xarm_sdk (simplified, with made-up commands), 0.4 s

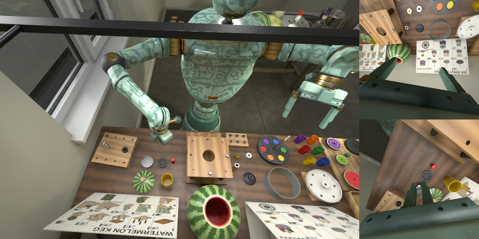R 464 -268 172, 0 0 -100, 72 70 0, 14. L 473 249 421, 47 -16 -87, 34 94 1, 110. Base. Camera 810 -176 877, -56 -2 -83, -5 100 1
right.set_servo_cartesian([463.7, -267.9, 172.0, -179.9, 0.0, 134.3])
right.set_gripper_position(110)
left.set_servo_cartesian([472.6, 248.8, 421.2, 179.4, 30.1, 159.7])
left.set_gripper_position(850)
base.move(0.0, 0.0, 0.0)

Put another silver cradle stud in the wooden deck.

right.set_servo_cartesian([490.2, -175.3, 184.0, -180.1, -0.3, 145.3])
right.set_gripper_position(72)
left.set_servo_cartesian([472.5, 248.7, 421.2, 179.4, 30.1, 159.7])
base.move(0.0, 0.2, 0.0)
